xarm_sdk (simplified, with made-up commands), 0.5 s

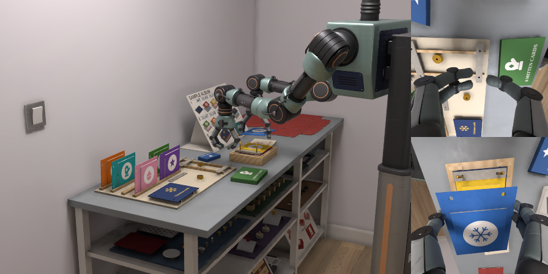R 617 -123 120, 0 1 -100, 98 21 0, 114, tips 0 -67 146, 12 64 147, -12 65 146. L 596 117 106, 0 0 -100, -98 -22 0, 20, tips 0 19 130, 12 -18 131, -12 -18 131. Base. Camera -763 1768 741, 64 -72 -26, -75 -66 0
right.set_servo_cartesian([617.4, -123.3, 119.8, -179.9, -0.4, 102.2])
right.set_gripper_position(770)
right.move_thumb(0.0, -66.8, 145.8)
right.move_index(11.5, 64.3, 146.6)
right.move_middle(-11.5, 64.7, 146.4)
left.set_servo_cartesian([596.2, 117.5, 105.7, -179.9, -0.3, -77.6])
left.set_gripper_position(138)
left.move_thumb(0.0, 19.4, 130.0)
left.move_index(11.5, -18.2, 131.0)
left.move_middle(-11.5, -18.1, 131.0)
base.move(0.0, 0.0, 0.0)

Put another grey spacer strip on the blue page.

right.set_servo_cartesian([621.9, -113.6, 119.9, -179.9, 0.0, 103.5])
right.set_gripper_position(669)
right.move_thumb(0.0, -55.3, 148.1)
right.move_index(11.5, 53.8, 148.6)
right.move_middle(-11.5, 54.1, 148.4)
left.set_servo_cartesian([596.1, 124.8, 72.7, -180.0, -0.2, -76.8])
left.set_gripper_position(139)
left.move_thumb(0.0, 19.3, 130.1)
left.move_index(11.5, -18.3, 130.9)
left.move_middle(-11.5, -18.2, 130.9)
